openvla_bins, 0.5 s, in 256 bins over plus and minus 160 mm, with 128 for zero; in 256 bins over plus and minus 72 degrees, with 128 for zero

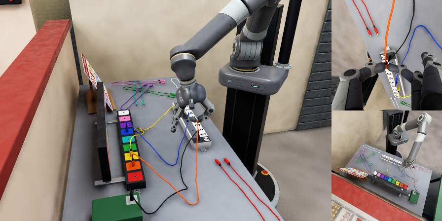R 128 40 1112, 25 79 56, -97 15 21, 3, tips 0 -15 160, 30 99 175, 0 11 162, -30 94 176. Base. Camera 1535, -1 -88 -48

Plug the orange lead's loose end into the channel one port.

127 110 160 73 112 116 0 128 128 128 128 128 128 128 128 128 128 128 128 128 128 128
